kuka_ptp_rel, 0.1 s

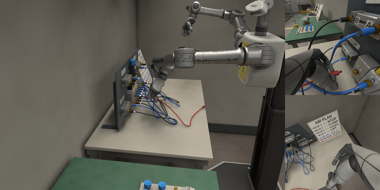R joints 91 113 -85 88 -54 85 -128, 464 -496 465, -13 74 -67, 60 -47 -64, 12, tips 16 31 122, 18 71 124, 7 47 80, -11 43 71. L joints 86 30 -89 80 -121 92 -7, 696 84 144, 50 -14 -86, 1 -99 17, 0, tips 18 -38 121, 20 -61 123, 7 -49 68, -11 -46 60. Torso joints 743. Base. Camera 471 1555 759, 16 -91 -37, -99 -17 0

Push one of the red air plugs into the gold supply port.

L: PTP_REL {A1 -0.67, A2 -1.07, A3 -0.12, A4 -3.00, A5 -0.52, A6 -1.41, A7 -1.40}
L: GRIP(0.0)
